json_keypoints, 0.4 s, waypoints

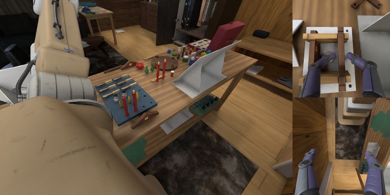R 367 -177 305, 0 0 -100, 0 100 0, 126, tips 0 -74 146, 0 74 147. L -156 656 82, -50 7 -86, 2 100 7, 27, tips 0 22 145, 0 -21 146. Base. Head 55 45. Camera 71 69 537, 40 58 -71, 82 -57 0
{"right": {"points": [366.9, -176.9, 424.7, 366.5, -250.0, 304.8, 366.6, -103.9, 304.7], "thumb": [0.0, -74.4, 146.1], "index": [0.0, 73.6, 146.7]}, "left": {"points": [-96.7, 647.5, 185.7, -156.0, 679.7, 83.7, -156.9, 633.0, 80.2], "thumb": [0.0, 22.2, 145.4], "index": [0.0, -21.2, 145.8]}, "base": [0.0, 0.0, 0.000], "head": [0.961, 0.786]}

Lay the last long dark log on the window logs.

{"right": {"points": [366.9, -177.4, 424.6, 366.7, -250.3, 304.6, 366.7, -104.2, 304.7]}, "left": {"points": [-49.6, 677.0, 324.1, -108.8, 710.8, 222.2, -109.7, 660.7, 218.5], "thumb": [0.0, 22.8, 145.5], "index": [0.0, -23.5, 146.5]}}
